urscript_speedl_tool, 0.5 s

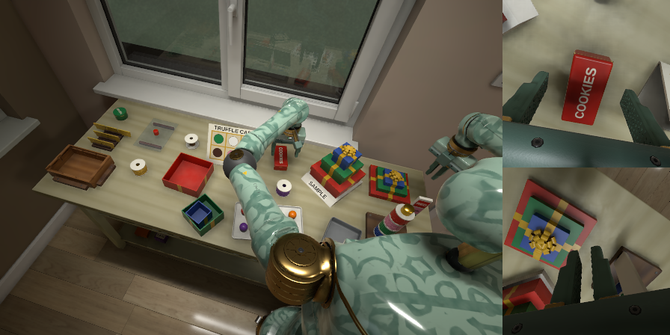R 646 673 515, -1 100 -1, 47 0 -88, 13. L 173 766 663, 0 100 -2, -100 0 4, 81. Base. Camera 853, 4 79 61, 100 -6 0

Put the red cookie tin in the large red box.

speedl(in_tool([0.000, 0.000, 0.000, 0.00, 0.00, 0.00]), a=5) # right
rq_move(226) # right
speedl(in_tool([-0.064, 0.036, 0.059, 0.00, -0.01, -0.01]), a=5) # left
rq_move(67) # left
set_base([0.000, 0.000, 0.000])
